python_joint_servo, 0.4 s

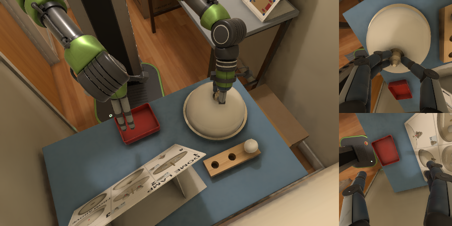R joints -29 45 35 20 -116 32, 561 80 271, 0 0 -100, 100 0 0, 126, tips 0 -75 146, 12 74 147, -12 74 147. L joints 25 8 74 26 -56 133, 522 391 148, -7 1 -100, 97 -22 -8, 19, tips 0 20 144, 12 -16 146, -12 -17 146. Torso joints 842. Base. Camera 933 168 868, -46 5 -89, 20 98 -5
right.servo_j([-0.499, 0.792, 0.619, 0.348, -2.021, 0.552])
right.gripper.move(0.126)
right.move_thumb(0.000, -0.075, 0.146)
right.move_index(0.012, 0.074, 0.147)
right.move_middle(-0.012, 0.074, 0.147)
left.servo_j([0.437, 0.147, 1.297, 0.447, -0.974, 2.320])
left.gripper.move(0.019)
left.move_thumb(0.000, 0.020, 0.144)
left.move_index(0.012, -0.016, 0.146)
left.move_middle(-0.012, -0.017, 0.146)
torso.move(0.842)
base.move(0.000, 0.000, 0.000)

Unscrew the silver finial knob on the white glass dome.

right.servo_j([-0.499, 0.795, 0.613, 0.347, -2.019, 0.552])
left.servo_j([0.478, 0.293, 1.105, 0.617, -1.523, 1.343])
left.gripper.move(0.036)
left.move_thumb(0.000, 0.028, 0.145)
left.move_index(0.012, -0.024, 0.146)
left.move_middle(-0.012, -0.024, 0.146)
